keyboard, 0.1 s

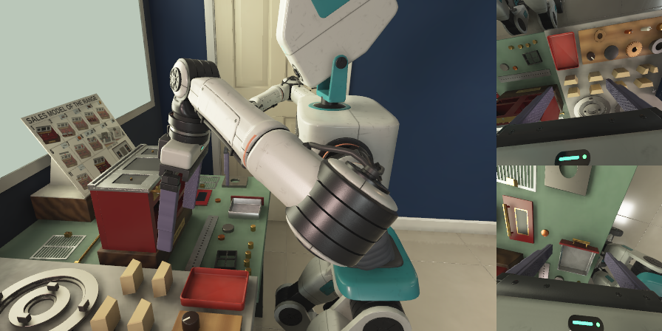R -9 505 1065, -1 99 -13, 100 1 -1, 128. L -131 323 518, -20 98 3, -12 1 -99, 128. Base. Camera 592, 0 38 92, 100 1 0

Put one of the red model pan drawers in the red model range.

R> f6 w1 e2
